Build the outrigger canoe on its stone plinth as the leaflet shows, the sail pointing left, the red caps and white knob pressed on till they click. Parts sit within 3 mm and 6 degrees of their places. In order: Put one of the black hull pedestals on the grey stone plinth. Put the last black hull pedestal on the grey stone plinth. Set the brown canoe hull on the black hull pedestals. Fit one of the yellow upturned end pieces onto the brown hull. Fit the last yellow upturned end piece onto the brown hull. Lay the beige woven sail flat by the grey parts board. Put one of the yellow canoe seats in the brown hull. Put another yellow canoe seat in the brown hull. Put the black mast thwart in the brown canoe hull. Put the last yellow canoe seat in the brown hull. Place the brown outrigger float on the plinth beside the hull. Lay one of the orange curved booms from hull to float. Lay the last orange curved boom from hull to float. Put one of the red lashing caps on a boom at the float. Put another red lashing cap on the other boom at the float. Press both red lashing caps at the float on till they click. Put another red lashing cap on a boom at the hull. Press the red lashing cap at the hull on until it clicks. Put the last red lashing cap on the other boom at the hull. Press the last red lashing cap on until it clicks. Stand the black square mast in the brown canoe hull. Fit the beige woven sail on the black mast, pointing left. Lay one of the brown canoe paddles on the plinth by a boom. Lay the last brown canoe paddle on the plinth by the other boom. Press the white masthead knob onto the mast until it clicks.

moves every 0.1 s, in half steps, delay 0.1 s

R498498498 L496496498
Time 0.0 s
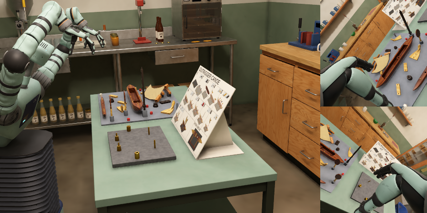C519 R410567634500600500600500499081t513490603i518589604m503590605e360563577 L401579745500600500400500501081t513510603i518411604m503410605e346587787

E498510
E495532
E491555
E489565
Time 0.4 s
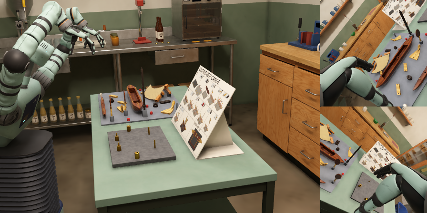C519 R410568634500600500600500499081t513490603i518589604m503590605e360563577 L401579745500600500400500501081t513510603i518411604m503410605e346587787

E491553
hold
hold
hold
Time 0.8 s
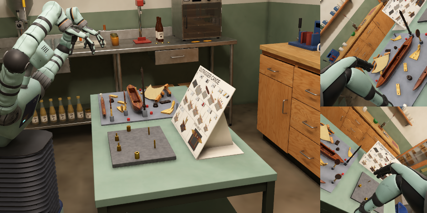C519 R410568634500600500600500499081t513490603i518589604m503590605e360563577 L401579745500600500400500501081t513510603i518411604m503410605e346587787

hold
hold
hold
hold
hold
Li501500500
Lm501500500
Li502500500m502500500
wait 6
Ri501500500
Rm501500500
Ri502500500m502500500
hold
hold
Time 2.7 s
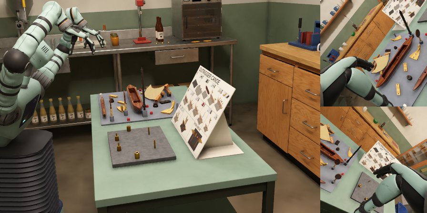C519 R410568634500600500600500499081t513490603i520589604m505590605e360563577 L401579745500600500400500501081t513510603i520411604m505410605e346587787

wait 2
R496494498i500499500
R496478500t500506501i500491501m500494500
R498470500t500511501i500486501m500488500e509498515
R498480500t500512501i500487500m500488500
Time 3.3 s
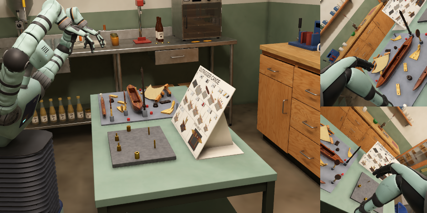C519 R410564634500600500600500499074t513495604i520580605m505584605e360562579 L401578745500600500400500501081t513510603i520411604m505410605e346587787

Rt500512500i500488500m500488500
Rt500511500i500488500m500488500
Rt500512500i500488500m500488500 L498496498
R496498498t500512500i500488500m500488500
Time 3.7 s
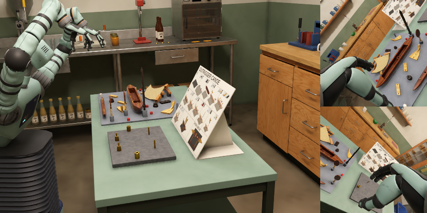C519 R410564635500600500600500499045t513509605i520565605m505568605e360562579 L401579745500600500400500501081t513510603i520411604m505410605e346587787

Rt500511500i500495500m500488500
Rt500510500i500495500m500495500
R498496498t500503500i500497500m500495500
R498494498502500498500t500504500
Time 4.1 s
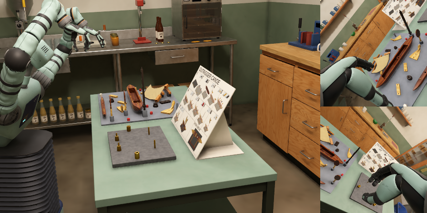C519 R410564635500600500600500499025t513520605i520558605m505559605e360562579 L401579745500600500400500501081t513510603i520411604m505410605e346587787

Rt500507498i500496499m500495499
Rt500502500i500499500m500499500
hold
hold
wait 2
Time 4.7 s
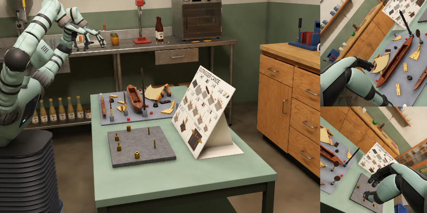C519 R410563635500600501600500499020t513523605i520555605m505556605e360562579 L401579745500600500400500501081t513510603i520411604m505410605e346587787

hold
R494496498
hold
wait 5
R498498496502502500500
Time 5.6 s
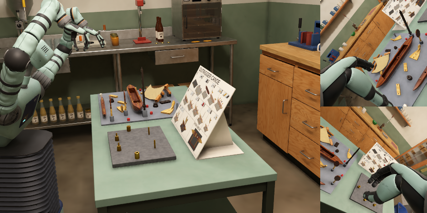C519 R410563634500600501600500499020t513523605i520555605m505556605e360562578 L401579745500600500400500501081t513510603i520411604m505410605e346587787

R503508486509506507500
R511528465523514520500
R517550439538524531500
R517570415549536544500
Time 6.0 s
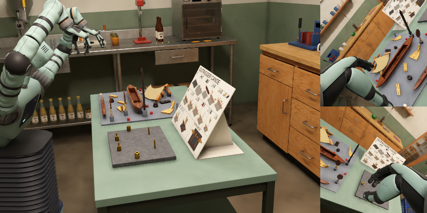C519 R411568630491599513599510492020t513523605i520555605m505556605e362565575 L401579746500600500400500501081t513510603i520411604m505410605e346587787

R512582395558548555500
R499588380561562563500
R480588368561572569500
R461582364558578573500
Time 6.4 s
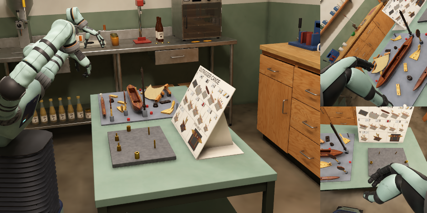C519 R413586608469572562575559470020t513523605i520555605m505556605e361583555 L402579745500600500400500501081t513510603i520411604m505410605e346587787

R442572369550582574500e406578424
R427556382543582572500e392558445
R420538399535578569500e382530467
R420522421525570564500e391506487
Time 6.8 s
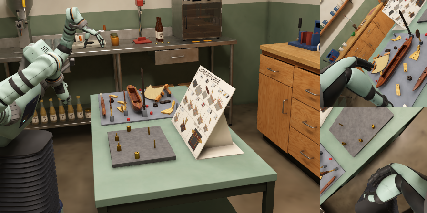C519 R400600581493528596510596472020t513523605i520555605m505556605e339600537 L401579745500600500400500501081t513510603i520411604m505410605e346587787

R424508444518560556500e403488504
R437500465512550545500e425480512
R454494478507536535500e449480514
R471494490504522522500e473484510
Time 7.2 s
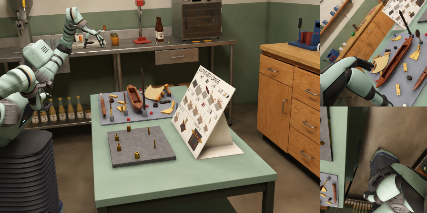C519 R386601569529519594462592493020t513523605i520555605m505556605e313597538 L401578745500600500400500501081t513510603i520411604m505410605e346587787

R486496497501508510500e494494506
hold
hold
hold
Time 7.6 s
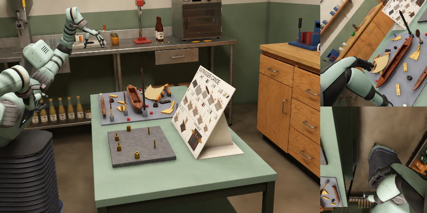C519 R384601568532520593457590495020t513523605i520555605m505556605e311596539 L401579745500600500400500501081t513510603i520411604m505410605e347587787

hold
hold
R498498502
R500498504
hold
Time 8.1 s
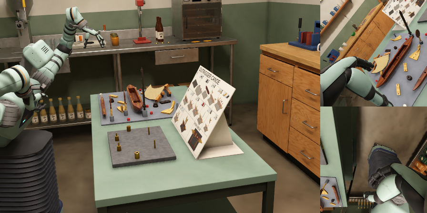C519 R384601568532520593457590495020t513523605i520555605m505556605e311596539 L401578745500600500400500501081t513510603i520411604m505410605e346587787

hold
hold
B501498501
B502492502
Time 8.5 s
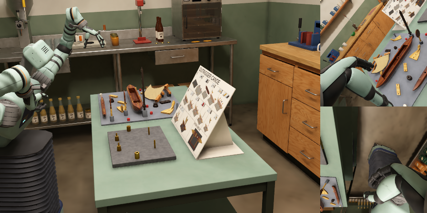C519 R385601569532520593457590495020t513523605i520555605m505556605e312596539 L401578745500600500400500501081t513510603i520411604m505410605e346587787

B504485503
B507477505
B509470507
B511463509
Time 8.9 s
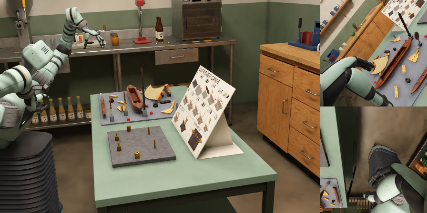C519 R388601563530520593457590494020t513523605i520555605m505556605e315596533 L402579739500600500400500500081t513510603i520411604m505410605e347587781

B512457510
B514451511
B516447512
B517442513
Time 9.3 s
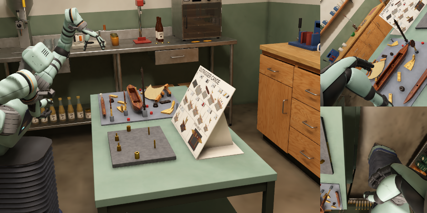C519 R397601546527520594458590493020t513523605i520555605m505556605e324596515 L406578723500600500400500496081t513510603i520411604m505410605e349587764

B518438514
B520436515
B520434516
B520433516
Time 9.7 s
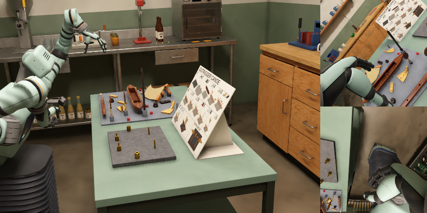C519 R413601520523520595458590491020t513523605i520555605m505556605e343596483 L412579697500600500400500491081t513510603i520411604m505410605e354587733

B520433515
B520434515
B519436515
B518438514
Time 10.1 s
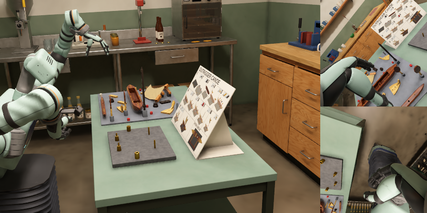C519 R428601497518520596458590489020t513523605i520555605m505556605e360596457 L420578674500600500401500487081t513510603i520411604m505410605e359587707

B517441514
B516446513
B515451511
B513457510
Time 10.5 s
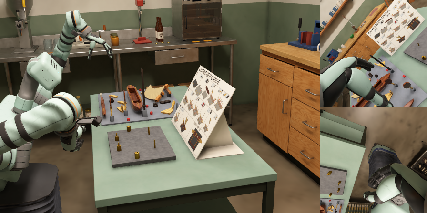C519 R440601480515520597459590488020t513523605i520555605m505556605e372596440 L426578656500600500401500483081t513510603i520411604m505410605e363587691

B511463509
R495494505 B509469507
B507476505
B504484504
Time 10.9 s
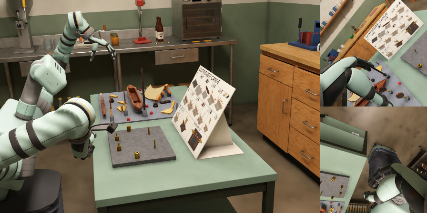C519 R450601469512520597459590486020t513523605i520555605m505556605e383596426 L430578645500600500402500481081t513510603i520411604m505410605e368587676

B502492502
hold
hold
hold
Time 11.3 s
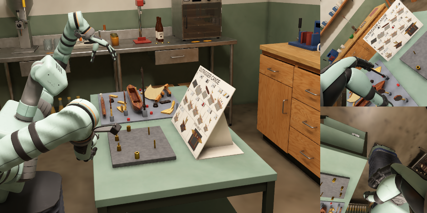C519 R451601467512520597459590486020t513523605i520555605m505556605e386596422 L431578643500600500402500480081t513510603i520411604m505410605e369587672

hold
hold
hold
hold
